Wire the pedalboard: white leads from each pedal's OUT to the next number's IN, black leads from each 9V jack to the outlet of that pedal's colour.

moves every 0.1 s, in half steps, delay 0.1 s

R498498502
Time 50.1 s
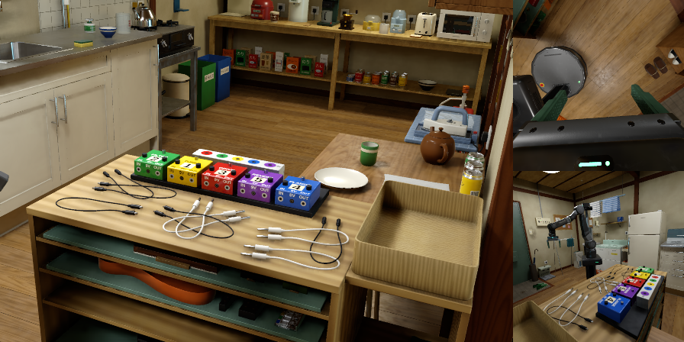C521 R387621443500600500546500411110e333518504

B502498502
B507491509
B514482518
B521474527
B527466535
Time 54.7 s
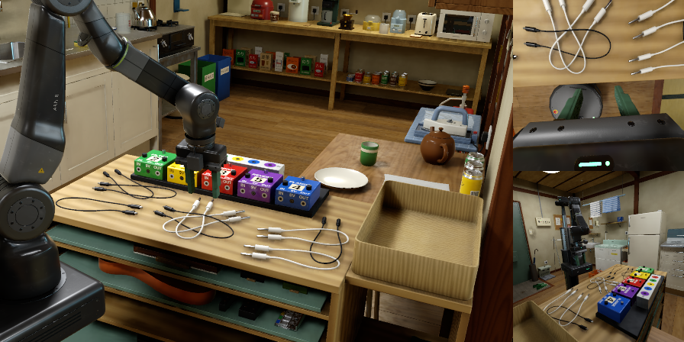C521 R474637573506599515594499467054e409517532

R477528619508490498493
R477526617508490498500
R477526617508490498493
R477528617508490498500
R479528615506490499496
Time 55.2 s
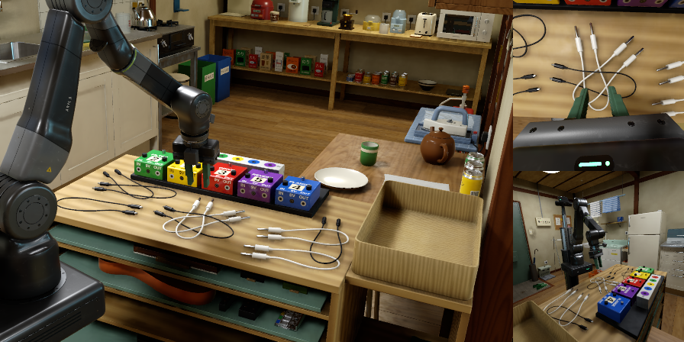C521 R468645604505598521597500476033e413523549

R482528600506492499500
R486526580506494499500
R490522551504496499500
R495516526
R498506509
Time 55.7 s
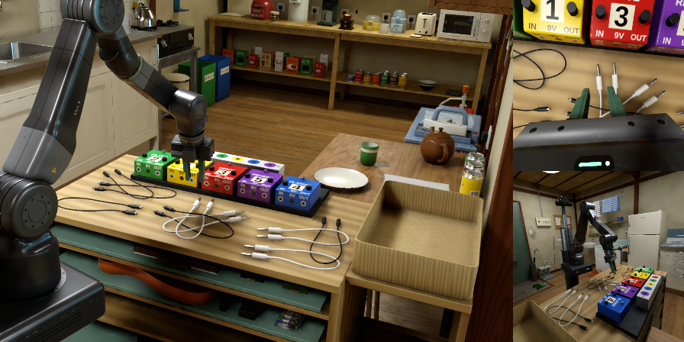C521 R463652628505597524598500482029e415531564

hold
hold
hold
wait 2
R499498496
hold
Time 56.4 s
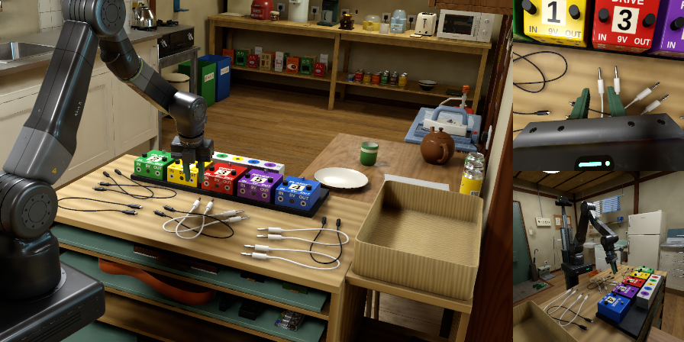C521 R463653629505597525598500483029e415532565

hold
hold
R500506498
R500518498
R502532498502498500500
R504544497
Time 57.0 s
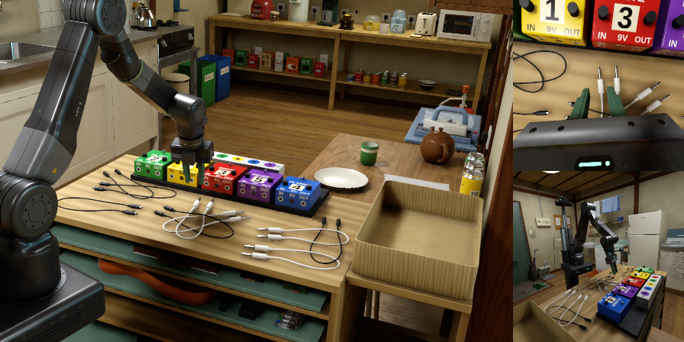C521 R463655629505597525598500483029e416532566

R504550497
R502550500
R502546498
R500540498
R500528498
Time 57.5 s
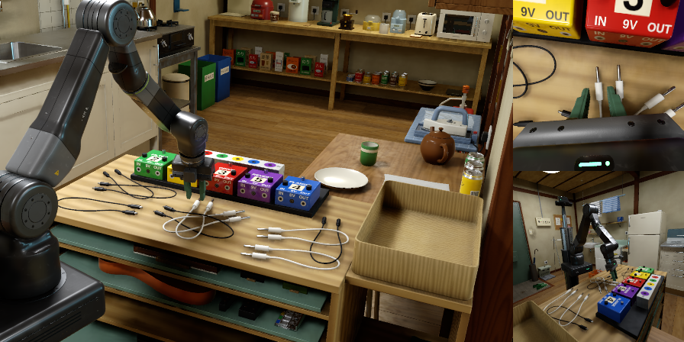C521 R464668629505597526599500483029e420538572

R498518498
hold
R500500498
hold
R500498498500498500471
